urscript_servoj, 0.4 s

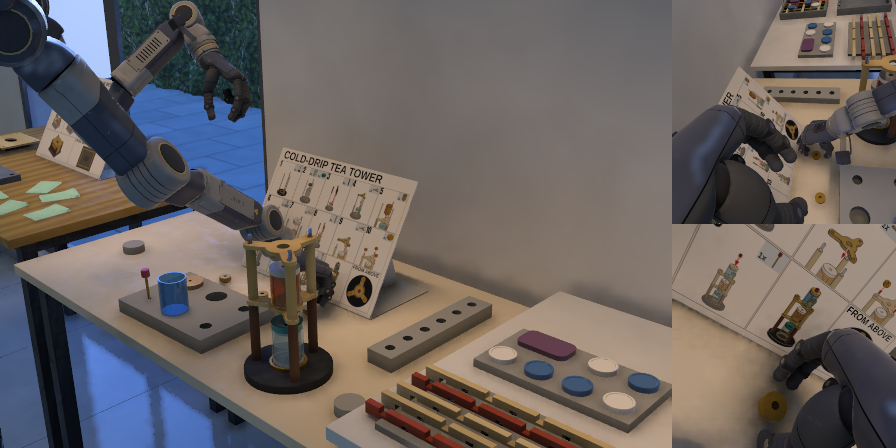R joints 1 39 -69 28 21 -20 35, 578 -43 26, 0 0 -100, 96 29 0, 45, tips 15 17 124, 24 77 126, 7 77 126, -10 40 66, -21 39 60. L joints 26 32 -14 98 53 -107 -13, 464 159 396, -24 -35 -91, -82 58 0, 32, tips 15 -24 124, 24 -70 125, 6 -70 125, -10 -40 66, -21 -39 60. Torso joints 736. Base. Camera 130 -1524 772, 31 89 -35, 94 -33 -2
servoj([0.0225, 0.6819, -1.2076, 0.4801, 0.3738, -0.3434, 0.6094]) # right
rq_move(135) # right
set_thumb([0.015, 0.017, 0.124]) # right
set_index([0.024, 0.077, 0.126]) # right
set_middle([0.007, 0.077, 0.126]) # right
set_ring([-0.010, 0.040, 0.066]) # right
set_little([-0.021, 0.039, 0.060]) # right
servoj([0.4583, 0.5662, -0.2439, 1.7114, 0.9329, -1.8732, -0.2271]) # left
rq_move(171) # left
set_thumb([0.015, -0.024, 0.124]) # left
set_index([0.024, -0.070, 0.125]) # left
set_middle([0.006, -0.070, 0.125]) # left
set_ring([-0.010, -0.040, 0.066]) # left
set_little([-0.021, -0.039, 0.060]) # left
set_torso([0.736])
set_base([0.000, 0.000, 0.0000])

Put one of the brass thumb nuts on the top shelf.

servoj([-0.0248, 0.6889, -1.1966, 0.4073, 0.3954, -0.2962, 0.6083]) # right
rq_move(170) # left
set_index([0.024, -0.071, 0.125]) # left
set_ring([-0.010, -0.040, 0.065]) # left
set_base([0.000, 0.000, 0.0001])
